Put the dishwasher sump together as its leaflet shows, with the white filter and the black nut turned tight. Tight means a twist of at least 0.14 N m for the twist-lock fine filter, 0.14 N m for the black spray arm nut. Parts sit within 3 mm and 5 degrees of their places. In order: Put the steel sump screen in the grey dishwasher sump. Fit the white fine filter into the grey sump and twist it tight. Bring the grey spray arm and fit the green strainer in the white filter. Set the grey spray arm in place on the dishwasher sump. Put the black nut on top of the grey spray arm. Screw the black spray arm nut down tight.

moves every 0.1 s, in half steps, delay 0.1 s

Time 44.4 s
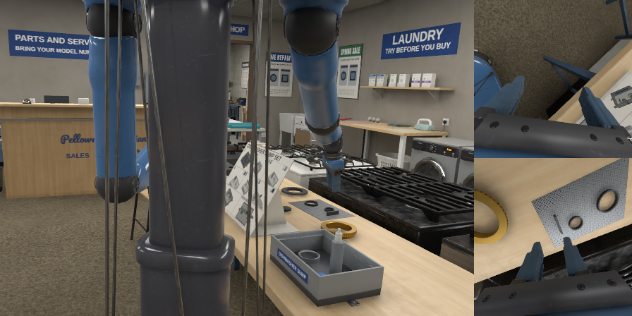C511 R597596615515597520477484596036e562521529 L444603570505593538544464582094e430559469

B518500513
B516500511
B513499509
B510499507
B507500505
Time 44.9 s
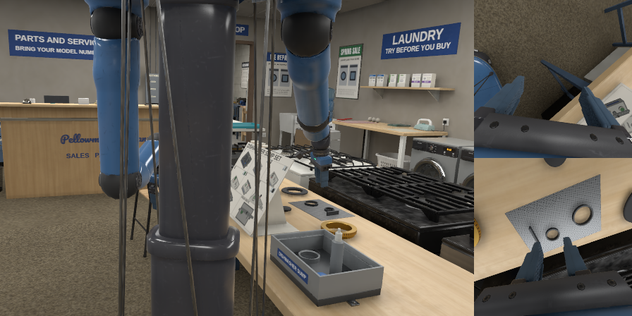C511 R589596630514597521472484595036e559521543 L438603578503593538540464585094e430559476

B505500503
hold
hold
hold
hold
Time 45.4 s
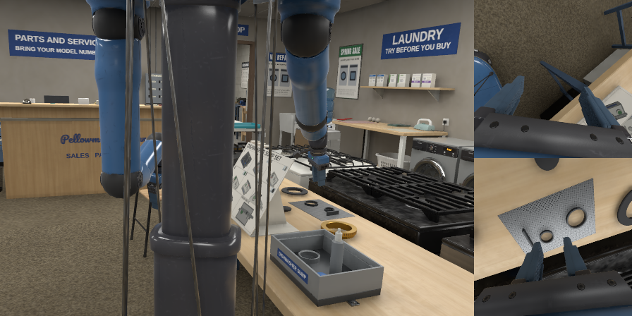C511 R587596633514597521471484594036e558521546 L438603579502593538539464585094e430559478

R500498500 L500498500
Re499516496 Le500512503
Re498530494 Le501522504
Re498536494 L500498500e501526504
Re499536496 Le500528507
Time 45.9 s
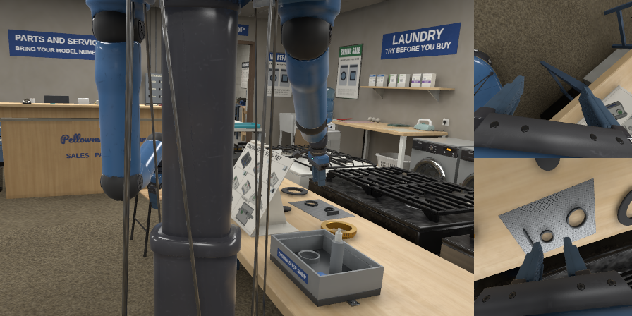C511 R587596633514597521471484594036e558525545 L438603579502593538539464585094e430562478

Re499540496 Le500534507
Re499542496 Le500538510
Re500542497 Le501538512
R500498500e500540500 Le501538512
Re500538500 Le501538514
